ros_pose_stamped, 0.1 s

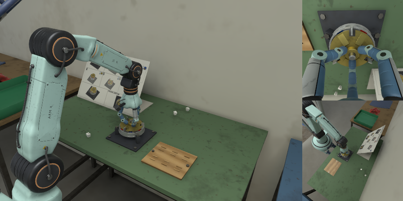R 404 -58 919, 1 1 -100, 56 83 1, 27, tips 0 -22 146, 19 10 146, -19 10 146. Base. Camera -375 -585 1523, 78 43 -47, 49 -87 2
pose: {position: {x: 0.4040, y: -0.0579, z: 0.9190}, orientation: {x: 0.291, y: 0.957, z: 0.006, w: 0.006}}
gripper: {position: 0.0268}
thumb: {thumb_x: 0.0000, thumb_y: -0.0216, thumb_z: 0.1459}
index: {index_x: 0.0190, index_y: 0.0102, index_z: 0.1462}
middle: {middle_x: -0.0185, middle_y: 0.0100, middle_z: 0.1462}
base: {forward: 0.0000, left: 0.0000, turn_left: 0.000}

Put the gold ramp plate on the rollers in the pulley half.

gripper: {position: 0.0275}
thumb: {thumb_x: 0.0000, thumb_y: -0.0226, thumb_z: 0.1459}
index: {index_x: 0.0201, index_y: 0.0112, index_z: 0.1462}
middle: {middle_x: -0.0195, middle_y: 0.0110, middle_z: 0.1462}
base: {forward: 0.0000, left: 0.0001, turn_left: 0.000}
